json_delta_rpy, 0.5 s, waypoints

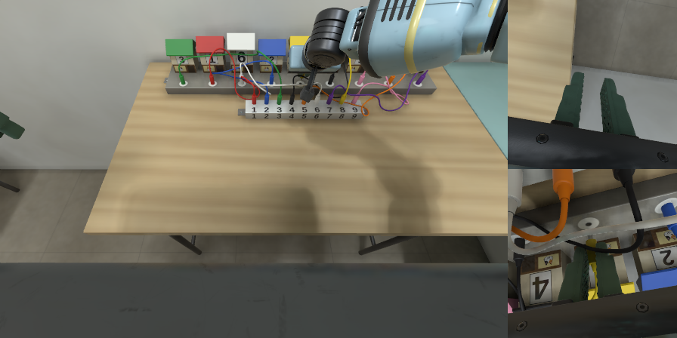R 733 -137 69, 64 -1 -77, 1 100 0, 10. L 432 393 185, 8 0 -100, 8 100 0, 20. Base. Head 0 60. Camera 212 0 445, 50 0 -87, 0 -100 0

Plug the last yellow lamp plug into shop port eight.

{"right": {"position": {"x": -1.0, "y": -0.6, "z": -21.0}, "rotation": {"roll": -0.1, "pitch": -0.5, "yaw": 0.0}, "grip": 0.00}, "base": {"forward": 0.0, "left": -0.1, "turn_left": 0.0}, "head": {"pan": -0.2, "tilt": -0.1}}
